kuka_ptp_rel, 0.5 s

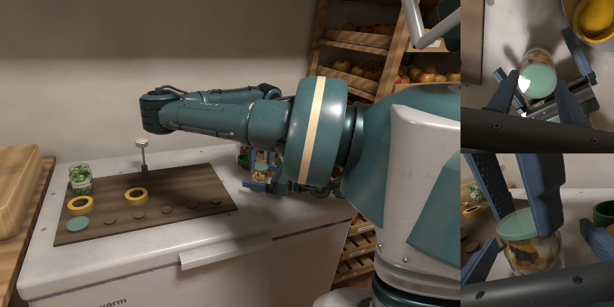R joints 56 -16 -104 64 -97 -12 -21, 340 363 47, 11 99 -10, 99 -11 0, 108. L joints 48 82 -51 127 84 -91 83, 335 342 96, 0 -1 -100, 64 -77 1, 49. Torso joints 406. Base. Camera -413 219 506, 85 25 -45, 31 -95 5

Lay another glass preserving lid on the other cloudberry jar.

R: PTP_REL {A1 0.03, A2 -0.03, A3 -0.03, A4 -0.04, A5 -0.03, A6 -0.01, A7 0.08}
L: PTP_REL {A1 -0.29, A2 -0.04, A3 -0.23, A4 0.25, A5 -0.81, A6 0.39, A7 0.78}
L: GRIP(62.7)
